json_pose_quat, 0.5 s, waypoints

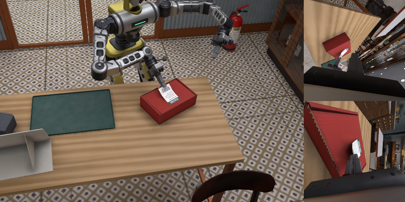R 477 -83 119, 82 4 -57, 57 3 82, 0. L 529 227 232, 43 -71 -56, 74 -8 67, 0. Base. Camera 1503 -979 1377, -55 44 -71, 58 81 5
{"right": {"position": [0.477, -0.083, 0.119], "rotation": [0.321, 0.611, 0.641, 0.336], "gripper": 0.000}, "left": {"position": [0.529, 0.227, 0.232], "rotation": [0.471, 0.735, 0.487, -0.022], "gripper": 0.000}, "base": [0.000, 0.000, 0.000]}

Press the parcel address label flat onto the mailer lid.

{"right": {"position": [0.474, -0.082, 0.109], "rotation": [0.321, 0.611, 0.643, 0.333], "gripper": 0.018}, "left": {"position": [0.529, 0.228, 0.231]}}
